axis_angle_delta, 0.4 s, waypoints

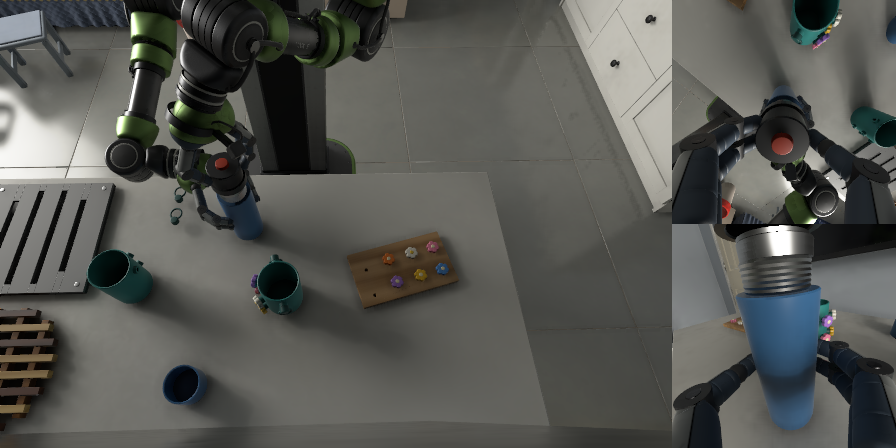R 420 -46 841, 63 75 -17, 77 -64 0, 54, tips 0 -34 144, 12 36 146, -12 37 147. L 423 -46 981, 0 0 -100, 65 -76 0, 46, tips 0 31 145, 12 -31 146, -12 -32 146. Base. Camera 789 123 1501, -45 2 -89, 2 100 2

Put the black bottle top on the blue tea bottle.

right position: 0.0 0.0 0.0; rotation: 0.88 0.47 -0.01 0.1; gripper: 3.9; thumb: 0.0 4.1 -1.8; index: 0.0 -3.6 -1.2; middle: 0.0 -3.7 -1.2
left position: 0.1 0.0 -1.1; rotation: -0.66 -0.74 -0.16 0.1; gripper: 3.1; thumb: 0.0 -1.8 -0.4; index: 0.0 1.5 -0.3; middle: 0.0 1.5 -0.3
base: 0.0 0.0 0.0
